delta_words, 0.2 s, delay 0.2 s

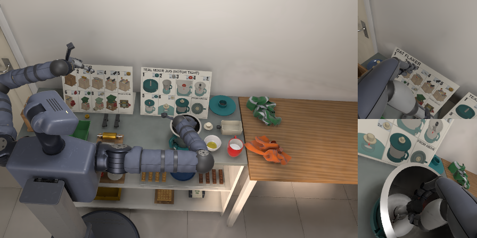R 99 1335 992, 0 100 -1, 49 0 87, 24, tips 15 28 124, 24 67 126, 6 67 125, -10 40 58, -21 40 53. L -411 1010 1128, 61 66 44, 69 -17 -70, 96, tips 15 12 123, 21 -106 124, 4 -106 125, -13 -107 122, -28 -104 102. Base. Camera 1460, 4 78 63, 100 -5 0

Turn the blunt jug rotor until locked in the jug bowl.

R right 1 cw 44 close 14t501510497i499493498m500494498r500501499l500501498 L right 0 B500500500
